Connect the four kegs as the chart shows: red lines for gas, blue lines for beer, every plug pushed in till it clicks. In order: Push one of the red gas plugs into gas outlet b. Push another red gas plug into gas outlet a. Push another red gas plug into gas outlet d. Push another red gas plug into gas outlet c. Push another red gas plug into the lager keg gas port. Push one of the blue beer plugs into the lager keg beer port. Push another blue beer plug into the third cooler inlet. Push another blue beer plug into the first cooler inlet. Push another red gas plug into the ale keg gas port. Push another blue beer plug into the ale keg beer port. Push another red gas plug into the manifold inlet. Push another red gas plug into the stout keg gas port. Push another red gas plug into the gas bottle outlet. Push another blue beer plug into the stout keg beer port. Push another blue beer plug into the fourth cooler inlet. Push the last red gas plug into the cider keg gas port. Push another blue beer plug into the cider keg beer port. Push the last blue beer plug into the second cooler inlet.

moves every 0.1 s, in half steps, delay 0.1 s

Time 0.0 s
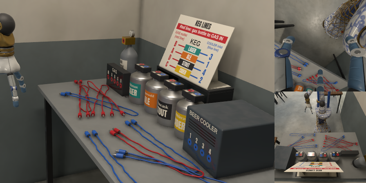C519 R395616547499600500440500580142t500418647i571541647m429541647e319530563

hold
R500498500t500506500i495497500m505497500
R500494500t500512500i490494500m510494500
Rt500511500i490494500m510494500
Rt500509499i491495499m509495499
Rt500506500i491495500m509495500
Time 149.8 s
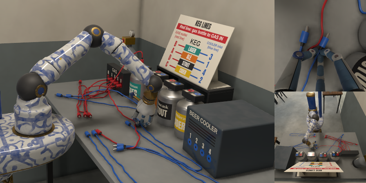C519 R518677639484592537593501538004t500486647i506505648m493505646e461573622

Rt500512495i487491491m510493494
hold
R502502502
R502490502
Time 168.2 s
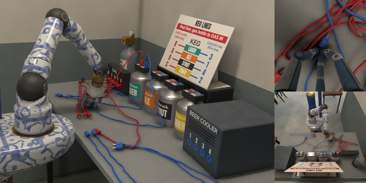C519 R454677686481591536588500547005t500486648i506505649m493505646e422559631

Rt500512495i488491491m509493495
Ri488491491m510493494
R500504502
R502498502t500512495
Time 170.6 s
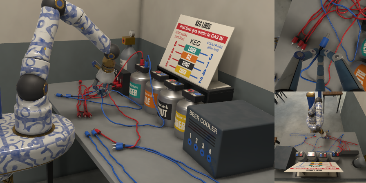C519 R468651666481591537594506534004t500487648i504505647m493505646e423543613

R571500400491538506500t500511495i490492493m508494495e526496485
R571502400489542506500i489491492m509493494e523498488
R569500400489546504500t500512495m510493494e522500490
R569500400489548502500e522502492
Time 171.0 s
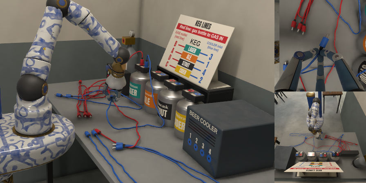C519 R485650642487593535599513502003t500487648i504505647m493505646e428542609

R569500400490550500500e524502495
R571500400492550500500t500512494i488490492e527506497
R571500400494552499500e531508498
R569500402494552499500
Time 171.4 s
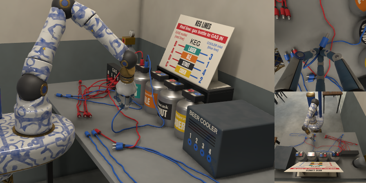C519 R498650623497594533595513471003t500487648i504505647m493505646e434543608

R567500401495550497500
R569500402497548495500
R571500400497548493500e544518495
R571500400500546492500e548522495
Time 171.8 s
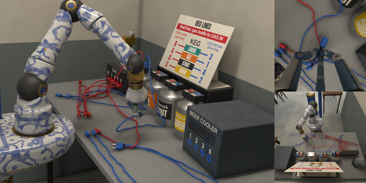C519 R514650600512595529575510435003t500487648i504505647m493505646e442545606

R569500402500542492500
R569500400500540492500
R569500400502536490500
R569500402502530488500e559526469
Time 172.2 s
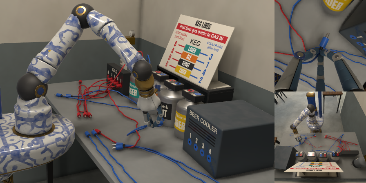C519 R529650578524594523552507415003t500487648i504505647m493505646e453550604

R569500402500520488500e560532467
R571504402496512487500e561534459
R572510404496508487500e563538451
R571520412496504487500e563544450
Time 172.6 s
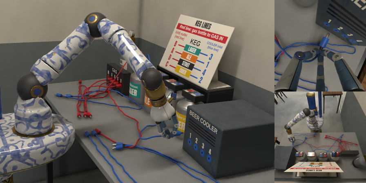C519 R542651560533592520541505409003t500487648i504505647m493505646e467557596

R558540436
R542554464497502493500
R525548487
R512532500
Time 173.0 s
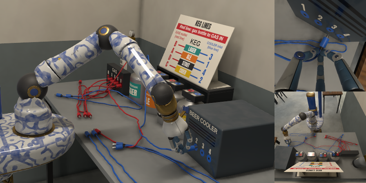C519 R554658546539591517539501408003t500487648i504505647m493505646e479566587

R504516503
Rt500509496i492492494m507495496
Rt500507497i494494496m504497498
hold
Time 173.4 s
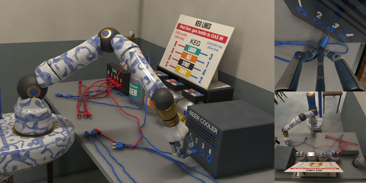C519 R556663546540590517538500408003t500487648i504506647m493505646e480569586

hold
Rm505496497
R504500501499498504500
R510504502496496507500
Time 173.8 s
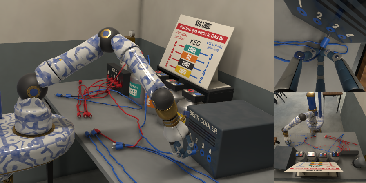C519 R556663546540590517539500408004t500487648i504506648m493505647e480568587

R512506502496496509500
R511504504496498509500
R508502502497498505500
hold
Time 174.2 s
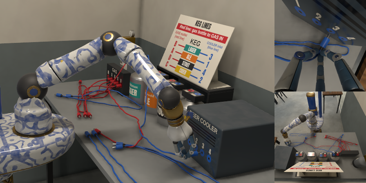C519 R558664546534593516540501409004t500487648i504506648m493505647e482572587

R502500500
hold
hold
hold
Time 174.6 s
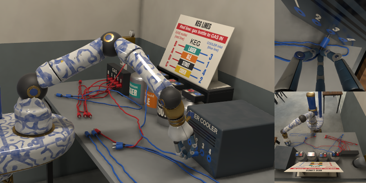C519 R559664546533593515541500409004t500487648i504506648m493505647e483572587

R502498498500496502500
R506498499499494504500
R510500502
R511500504500498500500
R511500504
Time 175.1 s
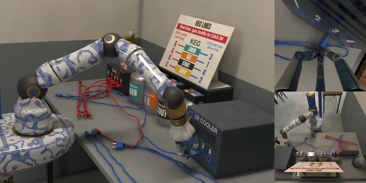C519 R560664546531594516543501410004t500487648i504506648m493505647e484574586

R509498504
hold
Rt500508496
Rt500509496i492493495m507495496
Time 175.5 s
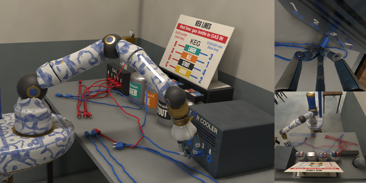C519 R561664547531594516544501410004t500487648i504506648m492505647e484574586

Rt500510495i491492494m508495495
Rt500511495i490491493m509494495
R504500501503500495500t500512494i488490492m510493494
R505500503504500491500t500513494
R505500503505500487500m510494494
R507500506505500487500
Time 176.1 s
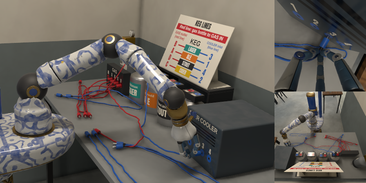C519 R562664547534592517544501410003t500487648i504505647m493504646e484574586

R509500506507500487500
R507502504507500487500e498496498
R509500504504500491500
R511500506
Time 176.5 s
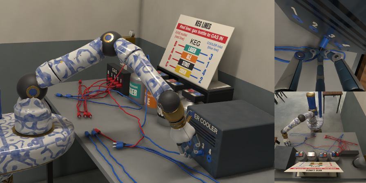C519 R563664548542588521544500410003t500487648i504506647m493504646e483572584

R513500507t500512494
R515500507
R514500509t500511495i490491493m509495495
R516500509t500509496i493492495m506496497
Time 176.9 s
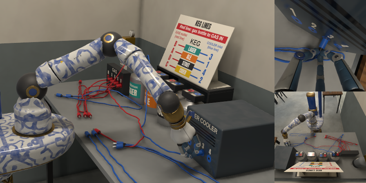C519 R564664548543588521544500410002t500487648i504506647m493504646e483572584

R516500509
R514500509
R516500509m508497496
R518500510
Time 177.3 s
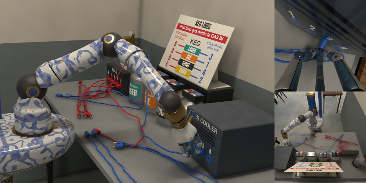C519 R565664549543588521544500410003t500487648i502506647m491503647e484573584

R518500510
R516502509t500510495i495492495m512497494
R514502509t500511495i495492495m514497494
Rt500512494i494491494m516496492
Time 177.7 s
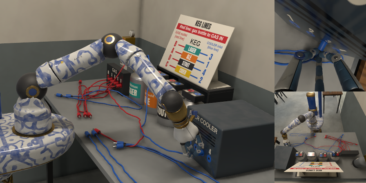C519 R566664549543588521544500410005t500487648i499505645m487502647e484574584

hold
hold
R505502503
R500502502
R496502499
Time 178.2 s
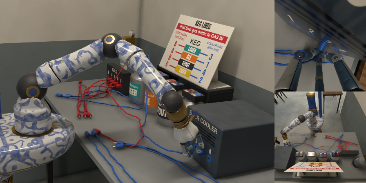C519 R566664550543588521544500410004t500487647i498505644m488502647e484573584

R492502498
hold
Rt500510496i495491496m514497494
Rt500511495i494491495m515496493
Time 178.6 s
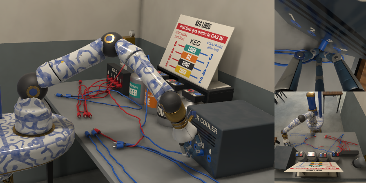C519 R566664549544587521544500410004t500488647i499506645m488503647e483572584

hold
Ri493492494
R498500498t500507496i498495497m511498495
Rt500499498i508501500m502503498
Rt500494499i515505501m496506499
Rt500493500i515505502m495506500
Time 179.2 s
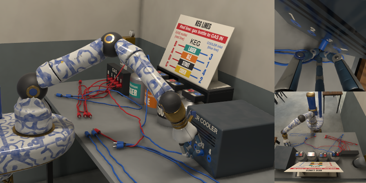C519 R565664549544587521544500410005t500487647i501506645m488504647e483572584

Rt500494500i512503501m494504500
Rt500498500i509501501m497502500
Ri504500501
R498498500
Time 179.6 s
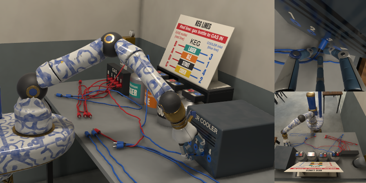C519 R565664549544587521544500410022t500480647i516510646m484510646e483572584

R492488498i499500500
R480472496
R458448498
R436430503501502504500e451438521
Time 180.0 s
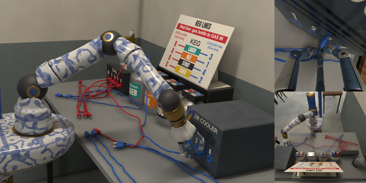C519 R563661549544587521544500410023t500481647i517510647m483510646e482570584

R418424514502504509500e435432528
R405426524502506511500e422428531
R397430534501506515500e412428531
R396434542503506517500e406434530
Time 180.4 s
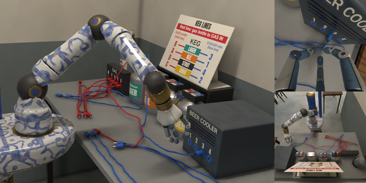C519 R550648550542588521541502409022t500481647i517510646m483510646e468555589

R398440551502508519500e400442529
R399446557502508519500e397450526
R399452565504510521500e394460528
R400458572504510521500e396472532
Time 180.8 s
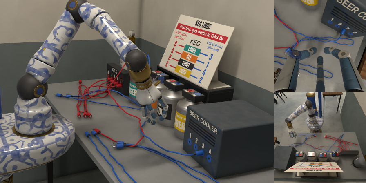C519 R526633561533592520535507407022t500481647i516510646m483510646e447542595

R405464579502510523500e403490548
R409470586502510523500e414508564
R414474593501512525500
R417476598501512525500
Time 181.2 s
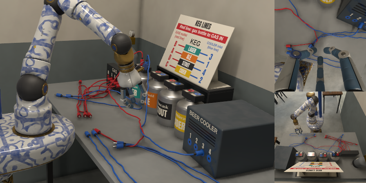C519 R508626575524595519527513405022t500481647i516510646m483510646e425539605

R421482600499512524500
R424486603499512524500
R427490608499514524500
R431492610499514524500
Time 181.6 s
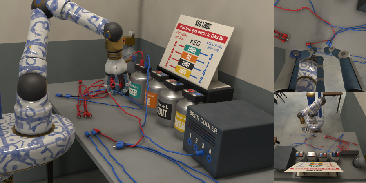C519 R488621598509598517515516402022t500481647i516510646m483510646e409547620

R434496613499512524500
R438502616499512524500
R442506617500512522500
R446508618500514522500
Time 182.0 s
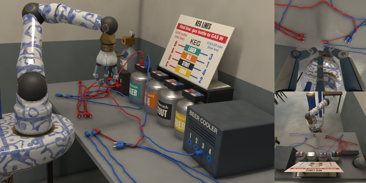C519 R476621618497599515504515401022t500481647i516510646m483510646e398556627

R450512618498514522500e483534525
R451518621498512522500e491532523
R455524623498512520500e502512511
R461528623498512518500e512510513
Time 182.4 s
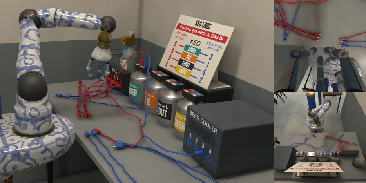C519 R463623646482597513491512401022t500481647i516510646m483510646e393563632

R470536620496510518500e525518519
R474544621496510518500e536520522
R480550620497510516500e543532529
R487556616499510514500e545550538
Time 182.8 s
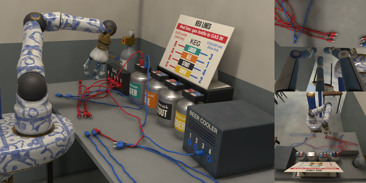C519 R456630668472595511483506402022t500481647i516510646m483510646e398566636

R496568611500510512500e551564543
R500576602500508510500e553568539
R502576580500506508500e547562530
R503570558501506506500e536554522
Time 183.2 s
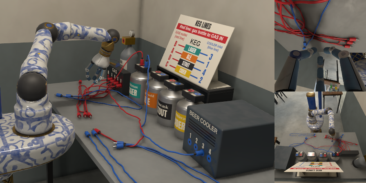C519 R454644694463592509477500403022t500481647i516510646m483510646e409579644

R502554533
R502538513
R500518502
hold
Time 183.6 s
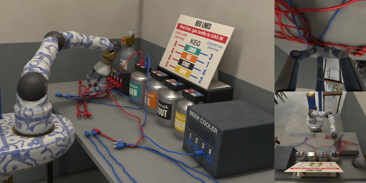C519 R454656702460591510474499403022t500481647i516510646m483510646e414587648

hold
hold
R502512502
R502528502
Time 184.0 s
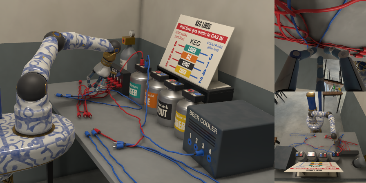C519 R454657702461591510474500403022t500481647i516510646m483510646e414587648

R502548500
R502560500
R502560500e498534508
R500552500
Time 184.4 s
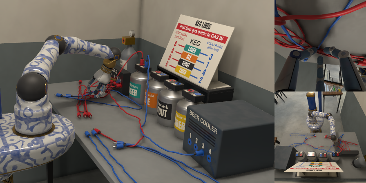C519 R455668702460591510474500403022t500481647i516510646m483510646e415591649

R498540500
R500530500
R500522500
R500518500
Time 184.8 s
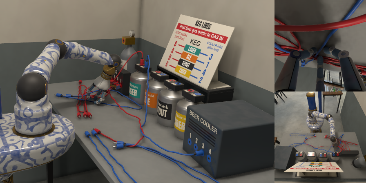C519 R455675702460591510474500403022t500481647i516510646m483510646e415596650

R500514500i502500501
R498512502500498500500
Ri507501504
R498508502500500500500i509501504
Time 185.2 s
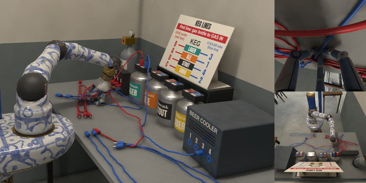C519 R455677702461591510475500403019t500481646i511509643m483510646e416597650

Ri510501505
Ri511502505
Rt500502500i507500504m502499500
Rt500504500i503499503m504498500
Rt500504500i502499503
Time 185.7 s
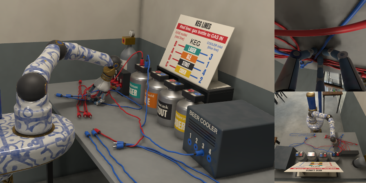C519 R455677702461592510475500403017t500482646i511509644m484509646e415597650

Rt500504500i502499503m504498500
Rt500504500i501498502m504498500
Rt500504500i501498502m504498500
Rt500504500i500498502m504497500
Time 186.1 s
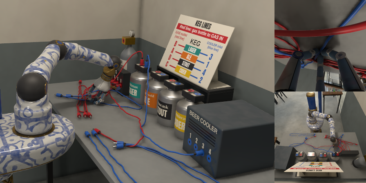C519 R455677702461591511475501403008t500487646i508507644m489507646e415597650

Rt500504500i500498502m504497500
Rt500505500i499498502m504497500
Rt500506499i499497501m505497499
R496510499t500507499i502499501m506496499
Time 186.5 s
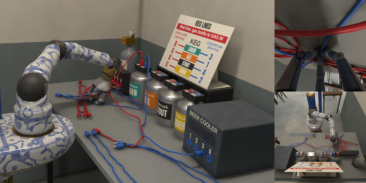C519 R455677702461591511475501403005t500488648i507506646m491506648e415597650

Rt500503499m507496499
Rm508495498
Rt500506497i497496498m507496495
Rt500510495i493494496m511494492
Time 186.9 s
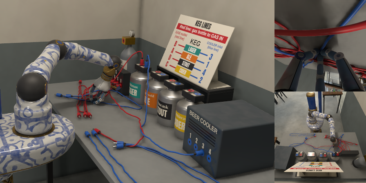C519 R455677702461591511474501403004t500488648i507506646m492504649e415597650

Rt500513494i489492494m514492490
hold
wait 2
R495500497496500497500
R494488499495500493500
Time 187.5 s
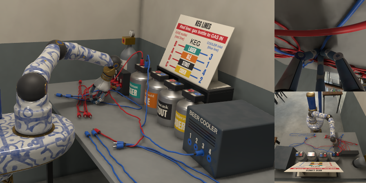C519 R455677702461591511474501403002t500489647i506505646m494505648e415597650

R492462498493500482500e460484498
R494438499493500474500t500511495i492494495m511492493e444472493
R492424498492498468500t500510495i493494495m509493494e437468489
R494418499489498465500t500511494i492493494m510493493e436472485
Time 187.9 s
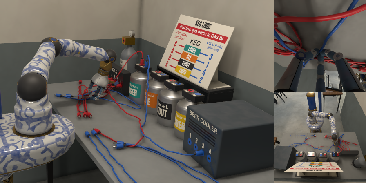C519 R454670702472596508474500403001t500489648i506505646m495505647e408593650

R494414499488496461500t500512494i491493493m511492492e436480485
R495414497488494459500i490492493m512492492
R495416495490492457500t500512494
R497418493491490455500
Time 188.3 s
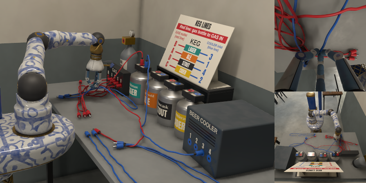C519 R454653701499600500477500403001t500489648i506505646m495504647e394588646

R499418494491486455500
R499418494493480456500e441504480
R502420492495472454500
R502422490497460454500
